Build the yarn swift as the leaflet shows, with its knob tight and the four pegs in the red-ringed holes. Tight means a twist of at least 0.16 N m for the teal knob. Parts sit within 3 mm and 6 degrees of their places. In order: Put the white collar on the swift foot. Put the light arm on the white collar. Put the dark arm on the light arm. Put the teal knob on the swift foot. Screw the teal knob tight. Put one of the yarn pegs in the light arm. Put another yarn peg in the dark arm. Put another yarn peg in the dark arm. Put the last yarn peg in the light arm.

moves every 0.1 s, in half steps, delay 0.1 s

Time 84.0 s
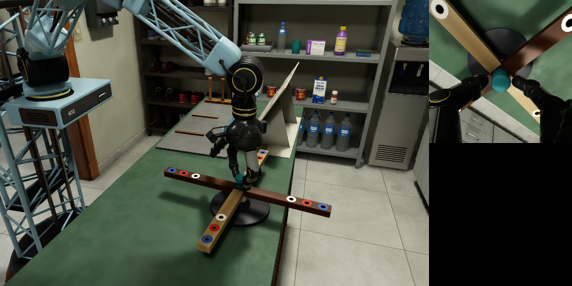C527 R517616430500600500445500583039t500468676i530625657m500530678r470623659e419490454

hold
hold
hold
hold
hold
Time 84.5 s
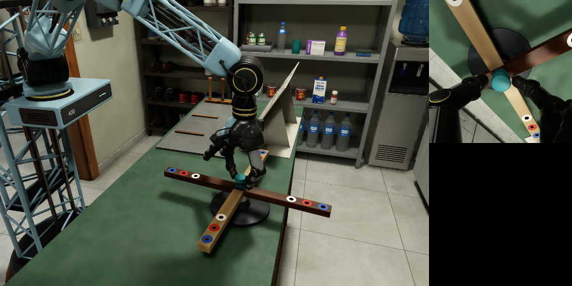C527 R517616430500600500444500583039t500468676i530625657m500530678r470623659e419490453

hold
R500500502
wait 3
R498496500500506500500t500502501m500497500r500502498
R496496502500516500500t500505501m500494500
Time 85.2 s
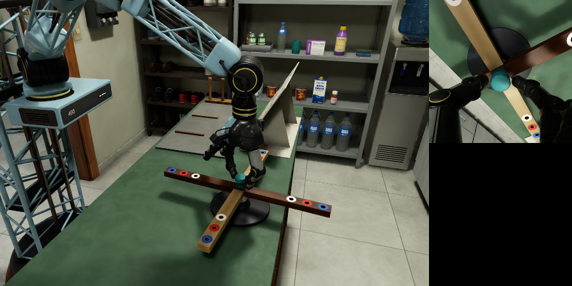C527 R517616430500600500445500584038t500468676i530625657m500529678r470623659e419490454

R498496502500526500500t500509500
R498500500500538500500t500506500m500494500
R498500500500562502500t500500499m500494500
R498500502500584502500t500504498i500498502m500494498r500502498
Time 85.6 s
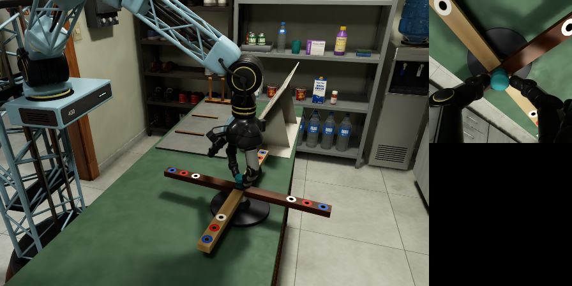C527 R517616430500600500466500594029t500472677i530625657m500525679r470622659e420488457

R500502500500594500500t500509497i500493506m500489496r500498501
R500500498500596500500t500513496i500493506m500486494r500494505
R500500498500596502500t500512497i500492506r500493506
R502500500498596502500t500510497i500492506m500485495r500494504
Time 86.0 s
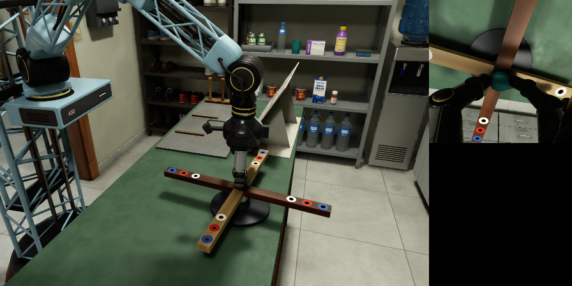C527 R517616430500600501543500591028t500473676i530618663m500524678r470615666e425486464

R500500500498596500500i500492506r500495503
R500500500498596500500i500492505r500495503
R500500498500596502500i500492505r500492505
R500500498500596502500i500492505r500492505
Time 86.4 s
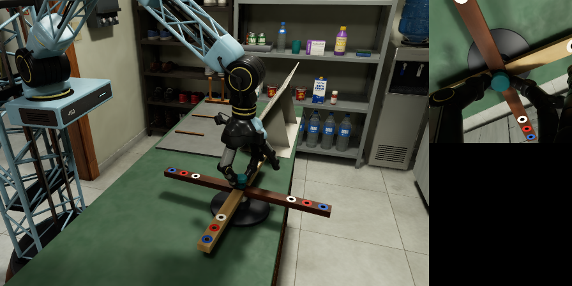C527 R517616430500600500588500548028t500473676i530608669m500524678r470609669e429484472

R500500498498596500500i500492505
R500500498498596500500i500492504r500496502
R500500498500596502500
R498500498500596502500
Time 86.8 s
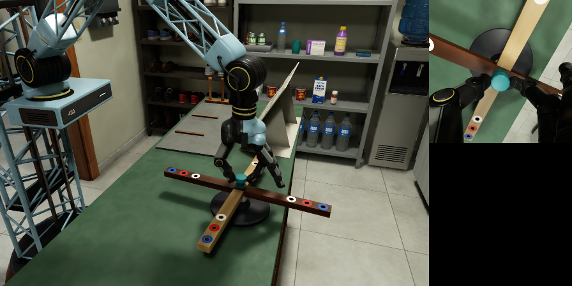C527 R517616430501600500598500478028t500473676i530599675m500524678r470601674e433483479

R498500498498596502500i500497501r500498501
R498500498498596502500
R498500498500596502500
R496500498500596500500
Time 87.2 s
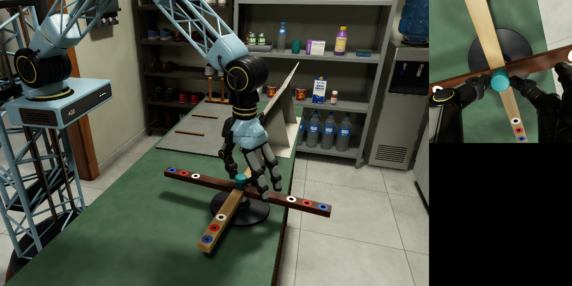C527 R517616430500600500558500419028t500473676i530595676m500524678r470599675e438484487

R496502498500596502500
R496500498500596502500
R496502498498596502500
R496502500498596502500
